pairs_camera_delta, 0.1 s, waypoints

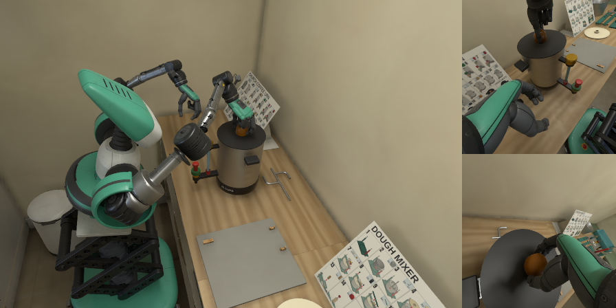R 48 -105 1284, -10 77 63, 88 36 -30, 45, tips 16 14 125, 24 74 126, 6 75 126, -10 43 56, -22 42 51. L -198 -173 1389, -24 93 27, -97 -24 -4, 37, tips 15 -20 124, 24 -73 125, 6 -73 125, -10 -40 66, -22 -39 60. Base. Camera 1034, 6 -77 -64

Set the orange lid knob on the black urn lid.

R: position x=+0 y=+0 z=-1 rotation rx=+2.6 ry=-26.1 rz=-23.4 grip=+6 thumb thumb_x=+0 thumb_y=-2 thumb_z=+0 index index_x=+0 index_y=+4 index_z=+0 middle middle_x=+0 middle_y=+4 middle_z=+0 ring ring_x=+0 ring_y=+0 ring_z=+0 little little_x=+1 little_y=+0 little_z=+0 | L: position x=+0 y=+0 z=-1 grip=+1 thumb thumb_x=+1 thumb_y=+0 thumb_z=+0 middle middle_x=+0 middle_y=+0 middle_z=+0 ring ring_x=+0 ring_y=-1 ring_z=-1 little little_x=+0 little_y=+0 little_z=+0 | base forward=+0 left=+0 turn_left=+0.1
